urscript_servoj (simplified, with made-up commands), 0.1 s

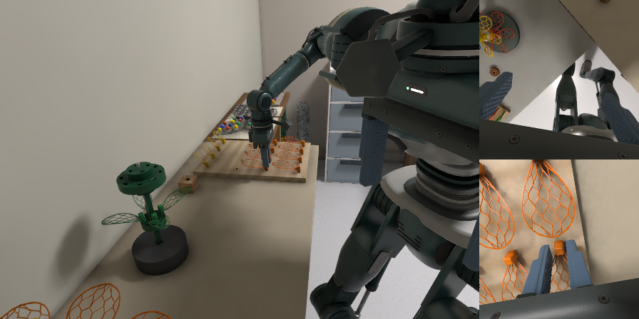R joints 94 112 -126 127 71 -68 51, 198 -438 36, -5 3 -100, 53 85 0, 19. L joints -10 133 32 127 134 -77 48, 312 236 345, 0 0 -100, -1 -100 0, 110. Torso joints 436. Base. Camera 512 404 518, -23 -86 -46, -95 30 -9
right: servoj([1.6344, 1.9581, -2.1974, 2.2216, 1.2367, -1.1799, 0.8912])
right: rq_move(211)
left: servoj([-0.1760, 2.3169, 0.5628, 2.2216, 2.3349, -1.3494, 0.8414])
left: rq_move(0)
set_torso([0.436])
set_base([0.000, 0.000, 0.0000])

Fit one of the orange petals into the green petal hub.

right: servoj([1.6284, 1.9432, -2.2173, 2.2085, 1.2273, -1.1546, 0.8990])
right: rq_move(238)
set_base([0.000, 0.000, -0.0003])
